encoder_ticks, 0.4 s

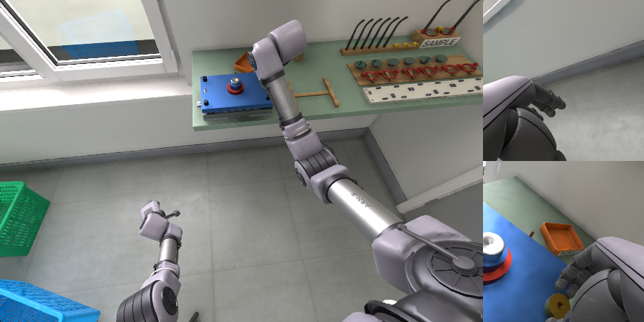R joints 44 21 86 3 -97 22, 619 -468 900, 0 0 -100, 86 -52 0, 33, tips 15 23 124, 23 71 125, 5 71 125, -11 40 66, -27 37 59. L joints 40 -14 4 -62 -16 62, 617 79 479, 0 0 -100, -100 0 0, 96, tips 15 12 123, 26 -105 124, 5 -106 125, -16 -106 122, -40 -102 103. Torso joints 288. Base. Camera 212 -41 1384, 39 -31 -87, -62 -78 0
2549,2292,3032,2082,941,2299,33,15,23,124,23,71,125,5,71,125,-11,40,66,-27,37,59,2506,1889,2097,1345,1868,2750,96,15,12,123,26,-105,124,5,-106,125,-16,-106,122,-40,-102,103,288,0,0,2048

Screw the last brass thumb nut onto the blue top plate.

2616,2305,2952,2088,958,2271,50,15,14,124,24,79,125,5,80,125,-11,40,65,-27,38,59,2506,1889,2097,1345,1868,2750,96,15,12,123,26,-105,124,5,-106,125,-16,-106,122,-40,-102,103,288,0,0,2048
